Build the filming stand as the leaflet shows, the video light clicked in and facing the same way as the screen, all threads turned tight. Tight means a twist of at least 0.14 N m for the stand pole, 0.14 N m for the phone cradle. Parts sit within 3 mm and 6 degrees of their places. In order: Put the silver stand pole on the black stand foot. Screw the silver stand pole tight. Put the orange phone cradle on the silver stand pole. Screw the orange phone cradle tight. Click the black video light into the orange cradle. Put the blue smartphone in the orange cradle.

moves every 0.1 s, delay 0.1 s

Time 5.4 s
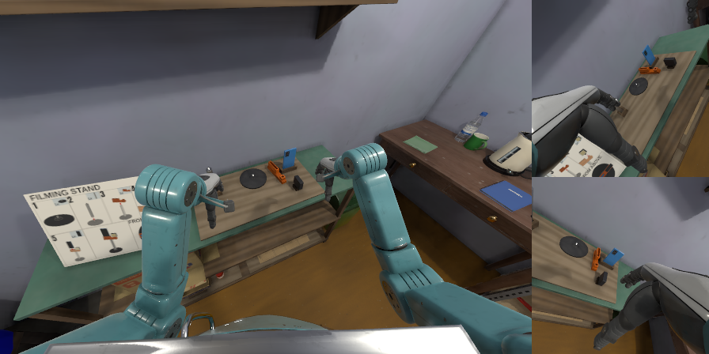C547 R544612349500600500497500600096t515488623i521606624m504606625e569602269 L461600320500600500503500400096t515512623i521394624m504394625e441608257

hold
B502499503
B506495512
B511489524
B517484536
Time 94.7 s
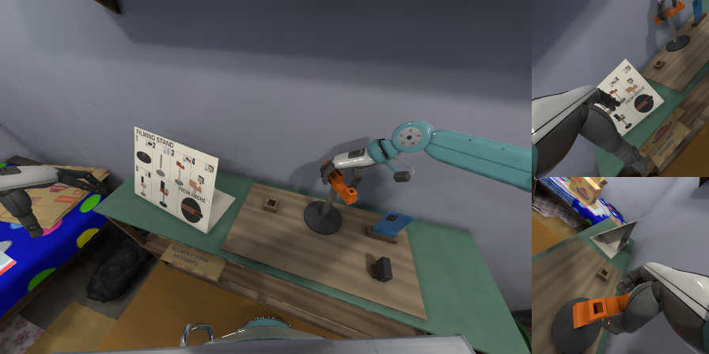C547 R552602341500600500413500550056t515511624i521583626m504583625e617545276 L392577302500600500453500412096t515512623i521394624m504394625e370576230

R499499500500519500500
R499500500500519500500
R499500500500519500500
R499500501500519500500t501501500
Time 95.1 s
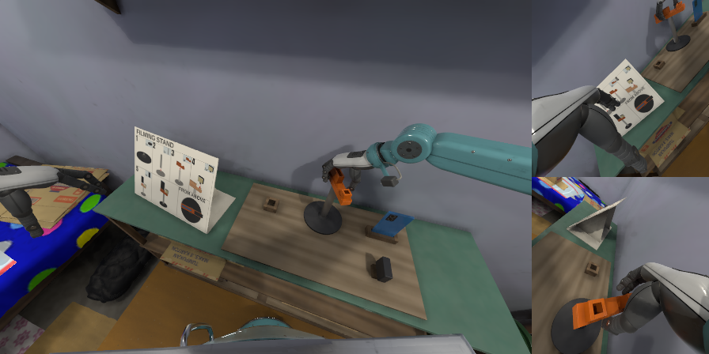C547 R551602342500600500430500572057t515511624i521583626m504583625e618543274 L392577302500600500453500412096t515512623i521394624m504394625e370576230

R499500501500520500500
R499500500500519500500
R500500500500517500500
R500500501500515500500m499499500
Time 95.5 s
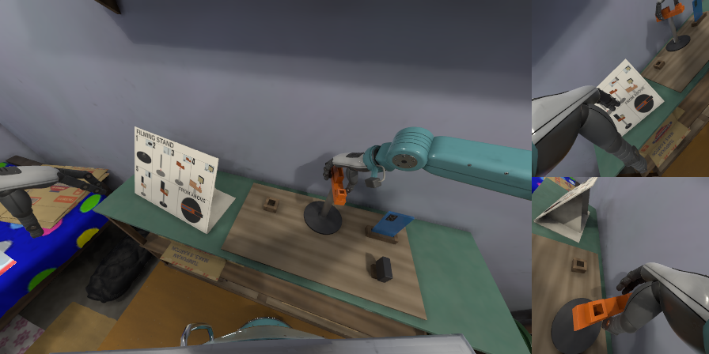C547 R551602342500600500452500588057t514511624i521583626m505583625e618543274 L392577302500600500453500412096t515512623i521394624m504394625e370576230

R500500501500513500500
R500500501500513500500m499498500
R500500500500513500500
R500500500500513500500t503502500
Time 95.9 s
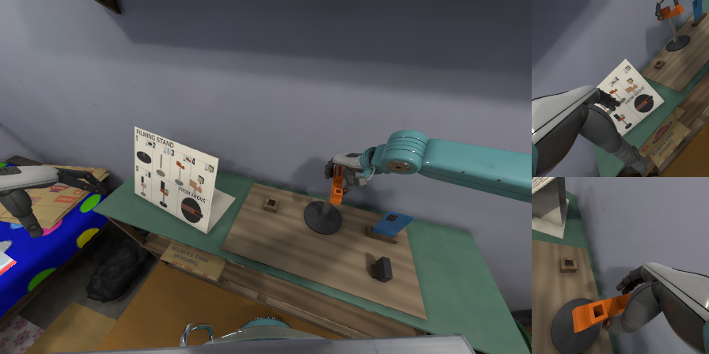C547 R551602342500600500469500595057t514511624i521583626m505583626e617544275 L392577302500600500453500412096t515512623i521394624m504394625e370576230

R500500501500510500500m499497499
R500500501500507500500
R500500500500505500500
R500500500500505500500
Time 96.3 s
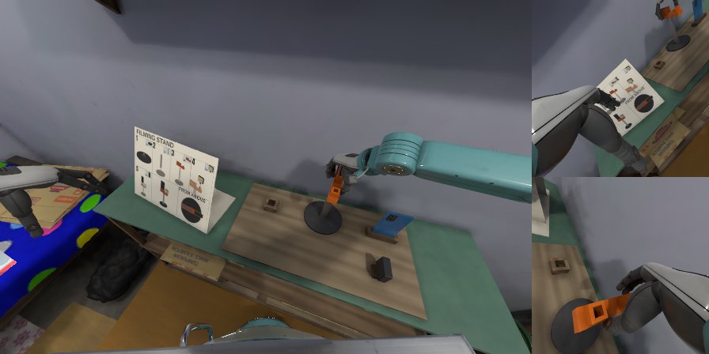C547 R551602342500600500480500598057t514511624i521583626m505583625e616545277 L392577302500600500453500412096t515512623i521394624m504394625e370576230

R501500500500505500500t504503501
R501500500500505500500m498497500
R501500500500505500500t505503501
R500500500500505500500t503502500m499498500
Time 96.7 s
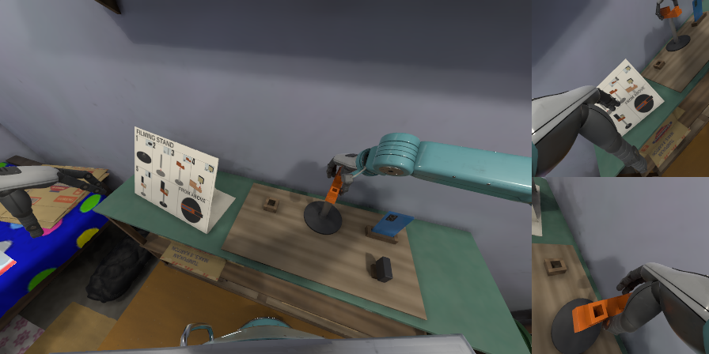C547 R551602342500600500486500599057t514511625i521583626m504583625e615545277 L392577302500600500453500412096t515512623i521394624m504394625e370576230

R500500500500505500500t501506499i500496499e498497503
R500500500500505500500t501512498i500492499m500495499
R500500500500505500500t502517498i499489499m500493499
R501500501500506500500t502511499i500495500m500495499
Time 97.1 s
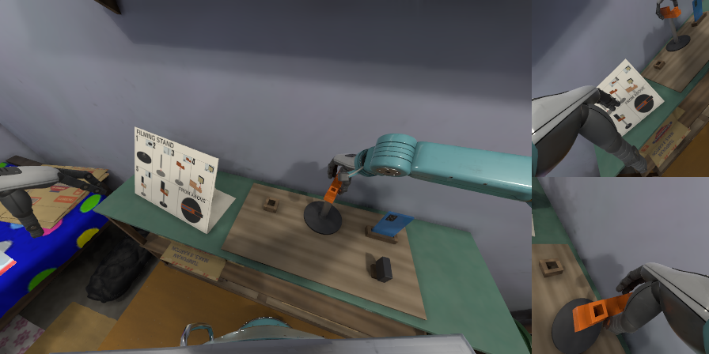C547 R551603342500600500492500600051t513514624i521576625m504584625e615545278 L392577303500600500453500412096t515512623i521394624m504394625e370576230

R501500501500508500500t502509499i500498500m500493499
R500500501500511500500t502505500i500502501m499494500
R500500501500513500500t502503500i500503500m499495499
R500500501500513500500t503502500i500504500
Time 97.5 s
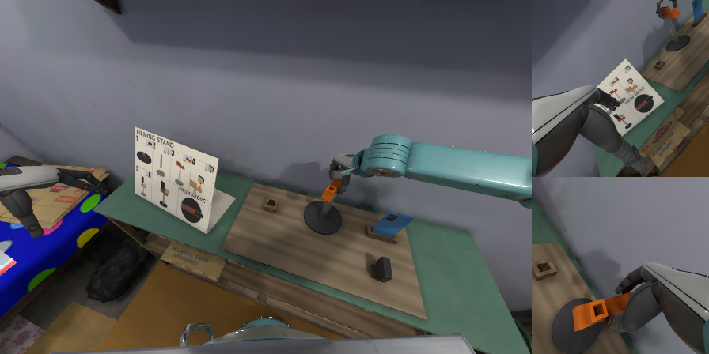C547 R551602343500600500506500600051t511513624i521575625m505584626e613546280 L392577303500600500453500412096t515512623i521394624m504394625e370576230

R500500500500500500500m499495499
Rt507504500
hold
hold
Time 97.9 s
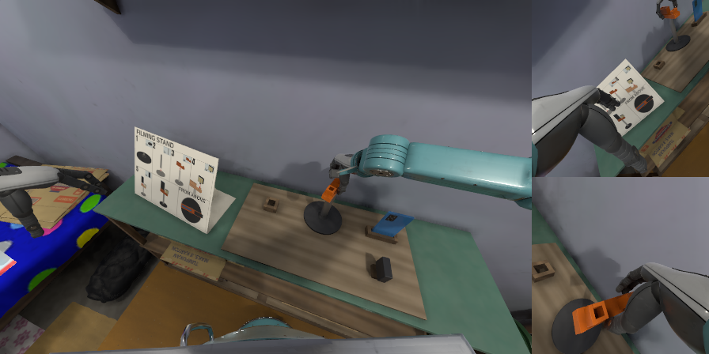C547 R551603343500600500505500600053t512513624i521578625m505584625e613546280 L392577303500600500453500412096t515512623i521394624m504394625e370576230

hold
R500500500500500500500t505503500
R500500499500494500500t502502500m499498500
R500498499500489500500t499500500m500501500
R500491499500492500500t499499500i500501500
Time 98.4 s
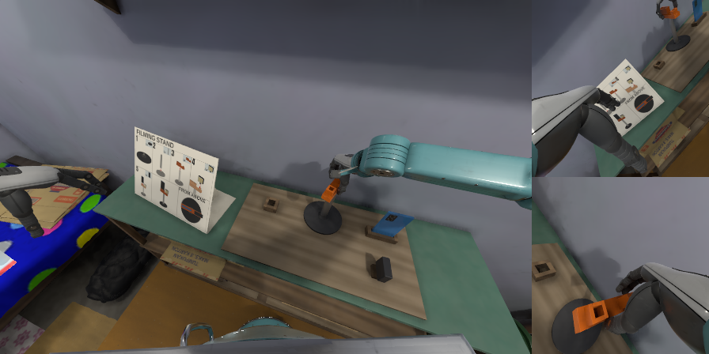C547 R551603342500600500498500600052t513513624i521578625m505583625e614546279 L392577303500600500453500412096t515512623i521394624m504394625e370576230

R500482500t499497500i500502500m501502500
R500471500t501494500i500508500m500505500
R500464496500497500500t502489500i500513500m499510500
R502468477500485500500i500512500m499508500
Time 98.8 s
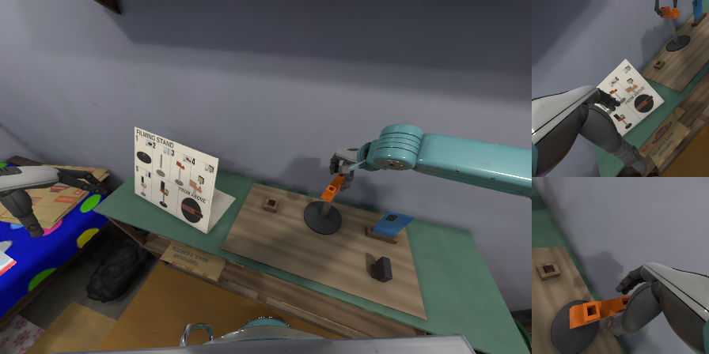C547 R551593342500600500493500600060t512509624i521582625m505587625e616541278 L392577302500600500453500412096t515512623i521394624m504394625e370576230

R505479456500472500500t502494500m499504500
R507497442500463500500
R507512437499459500500
R507521436499458500500
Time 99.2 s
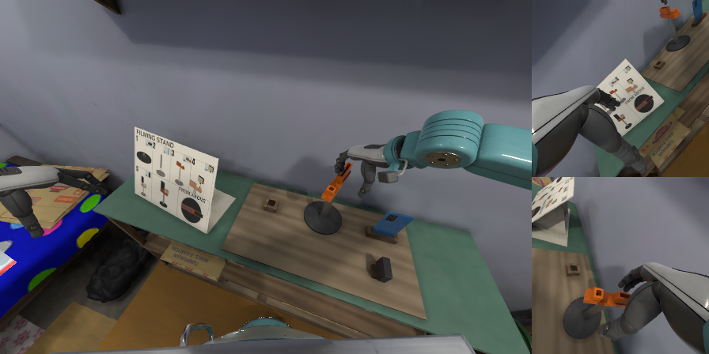C547 R553587323500600501453499588076t514502624i521592625m504593625e626539258 L392577303500600500453501412096t515512623i521394624m504394625e370576230

R507522438499458500500
R509523444499458500500
R512523451499458500500
R515523461499458500500
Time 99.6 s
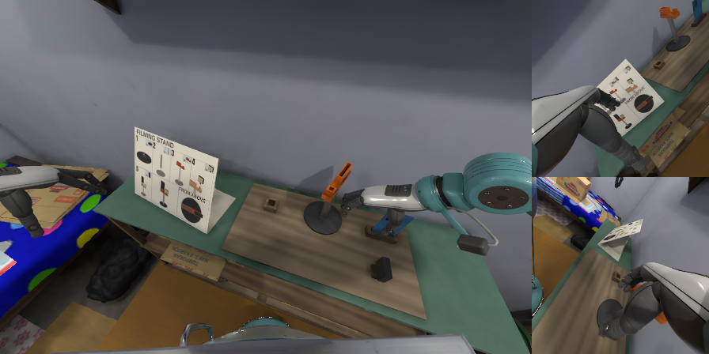C547 R556597299501600500411500545076t515502624i521592625m504593625e630538240 L392577303500600500453501412096t515512623i521394624m504394625e370576230

R518523469499457500500
R521524477499457500500
R523524485499457500500
R526523494499457500500
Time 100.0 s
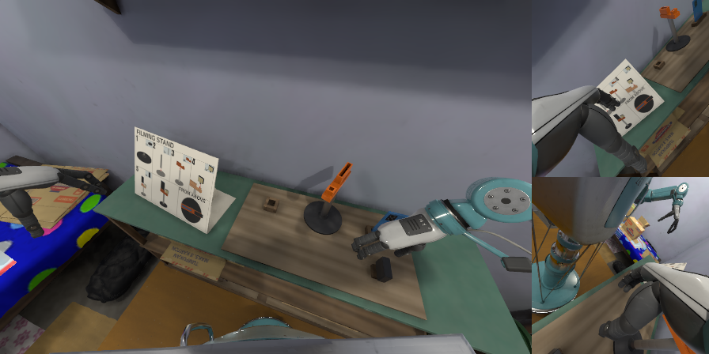C547 R564606287500600501401500485076t515502624i521592625m504593625e630539241 L392577303500600500453500412096t515512623i521394624m504394625e370576230

R529523502499458499500e494510532
R530524507499458499500e492508535
R531525510500458499500
R528526509500462499500
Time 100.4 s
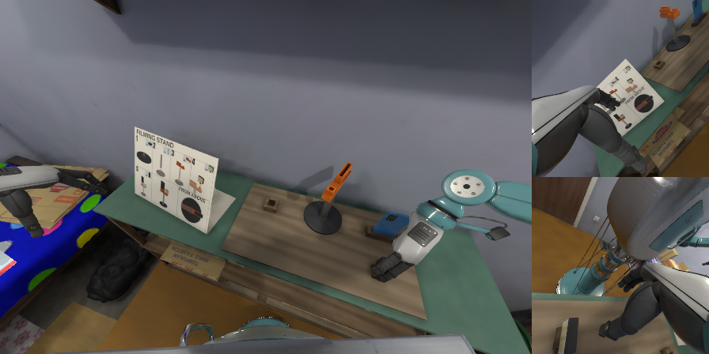C547 R576615288499600500428500431076t515502624i521592625m504593625e627543254 L392577303500600500453500412096t515512623i521394624m504394625e370576230

R524527507499468499500
R517526505500477498500
R511524504500485499500
R506519502500492499500
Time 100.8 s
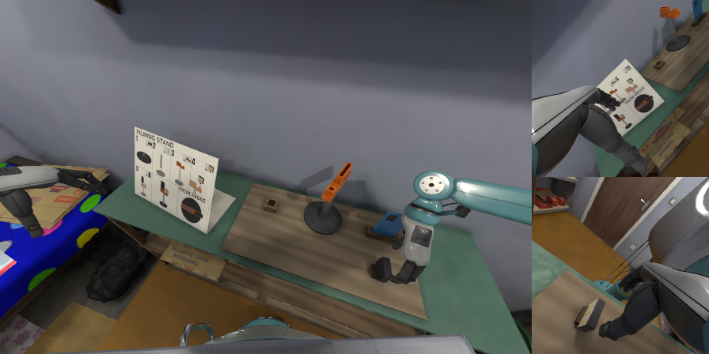C547 R585626290499600500462500408076t515502624i521592625m504593625e624547263 L392577302500600500453500412096t515512623i521394624m504394625e370576230

R503513501500496499500
R501508500
R501504500
hold
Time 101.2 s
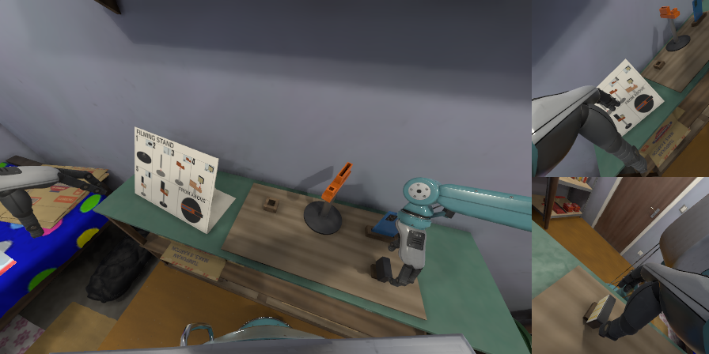C547 R586631291500600500467500406076t515502624i521592625m504593625e623549264 L392577303500600500453500412096t515512623i521394624m504394625e370576230

hold
R500493500
R500485500
R500475500
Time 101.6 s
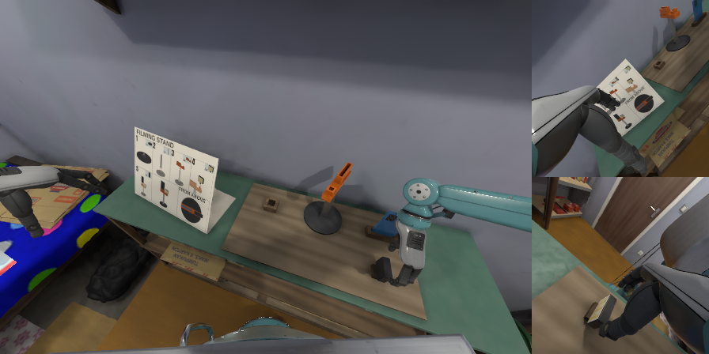C547 R586629291500600500467500406076t515502624i521592625m504593625e623548263 L392577302500600500453500412096t515512623i521394624m504394625e370576230

R500467499
R499456500
R500448500
R500443500
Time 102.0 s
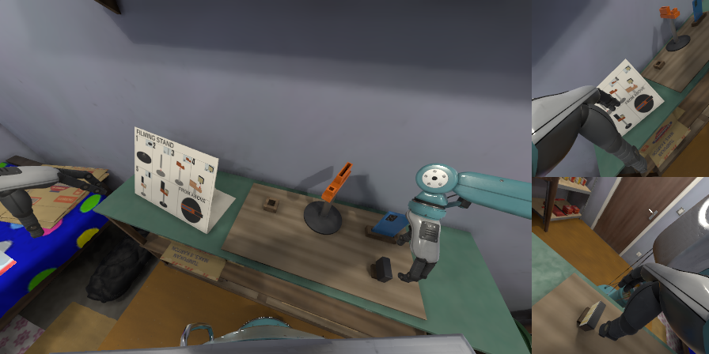C547 R586613291500600500467500406076t515502624i521592625m504593625e626543259 L392577303500600500453500412096t515512623i521394624m504394625e370576230

R500443500
R500449500
R500457500e501488499
R500467500
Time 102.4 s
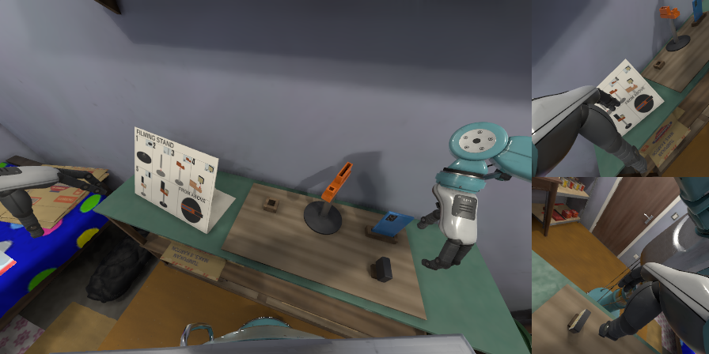C547 R586591291500600501467501406076t515502624i521592625m504593625e627538256 L392577303500600500453500412096t515512623i521394624m504394625e370576230

R500476500
R500484500
R500490501
R500494501
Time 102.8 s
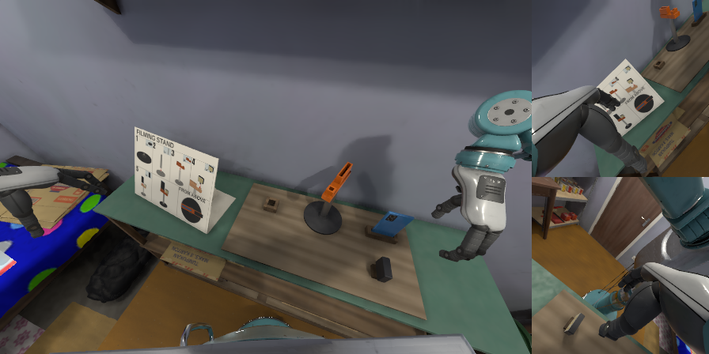C547 R586581291500600500467500406076t515502624i521592625m504593625e627536257 L392577303500600500453500412096t515512623i521394624m504394625e370576230

R500497500
hold
hold
R500500500
R500500500501502499500
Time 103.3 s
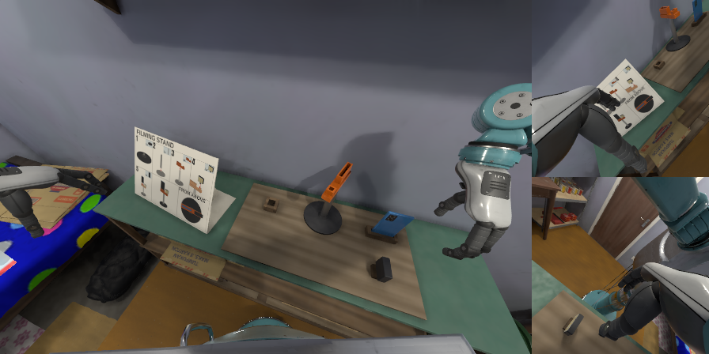C547 R586580291500600500467500406076t515502624i521592625m504593625e627536257 L392577303500600500453500412096t515512623i521394624m504394625e370576230

R500502501502506498500
R501503502503512496500
R501505504504519494500
R502506505505526492500
